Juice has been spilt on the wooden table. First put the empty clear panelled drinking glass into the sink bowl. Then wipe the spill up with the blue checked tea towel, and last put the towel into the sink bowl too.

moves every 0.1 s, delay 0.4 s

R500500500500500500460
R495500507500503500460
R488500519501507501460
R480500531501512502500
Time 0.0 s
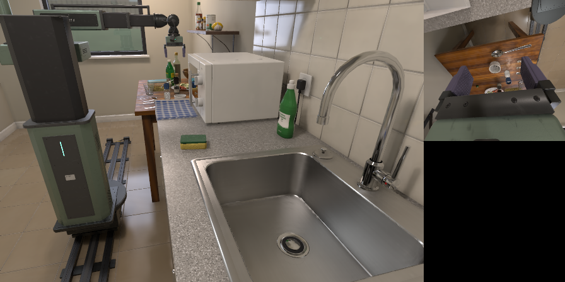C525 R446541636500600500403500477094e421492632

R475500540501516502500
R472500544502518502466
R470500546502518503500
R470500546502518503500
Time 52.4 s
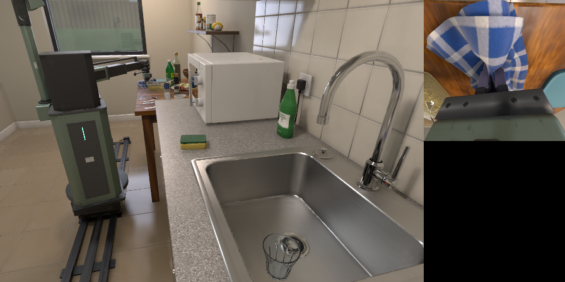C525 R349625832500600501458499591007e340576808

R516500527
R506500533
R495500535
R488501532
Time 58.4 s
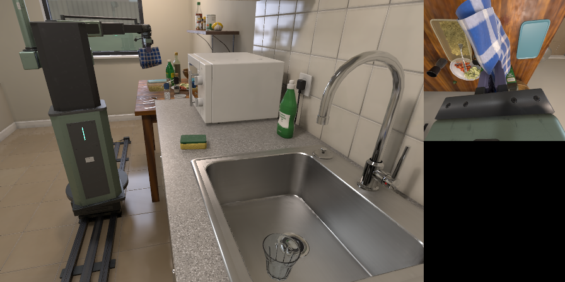C525 R359552838500600500458500591007e349503815

hold
hold
hold
hold
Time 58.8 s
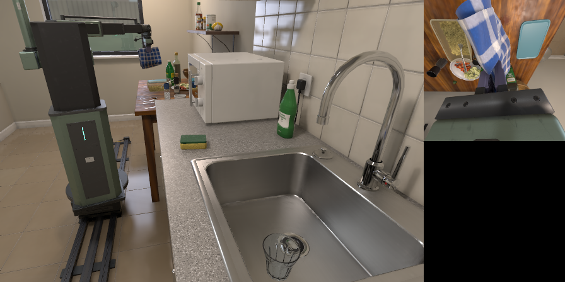C525 R359552838500600500458500591007e349503815

hold
hold
hold
hold
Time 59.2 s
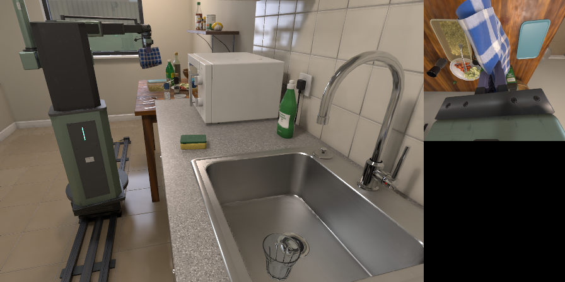C525 R359552838500600500458500591007e349503815

hold
hold
hold
hold
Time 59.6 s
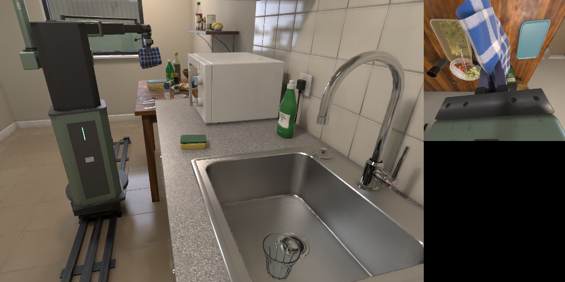C525 R359552838500600500458500591007e349503815

hold
hold
B498500500
B495501500
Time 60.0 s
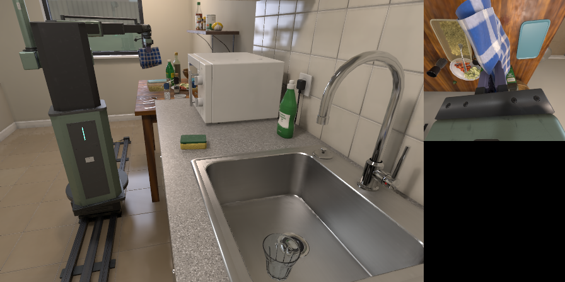C525 R359552838500600500458500591007e349503815

B492502500
B488503500
B484504500
B480504500
